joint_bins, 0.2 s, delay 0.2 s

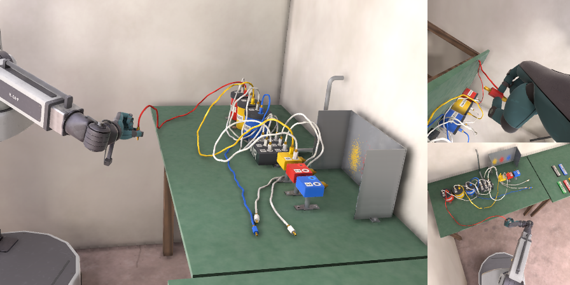R joints 25 78 40 -101 102 -8, 581 -4 927, 74 65 -17, -66 75 0, 0, tips 19 36 104, 20 58 104, 7 33 70, -8 29 64, -17 31 56. Torso joints 587. Base. Camera 1000 -1480 1518, -11 92 -38, 99 14 5

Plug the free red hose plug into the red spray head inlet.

128 127 129 128 128 127 0 128 128 128 128 128 128 128 128 128 128 128 128 128 128 128 142 128 128 128
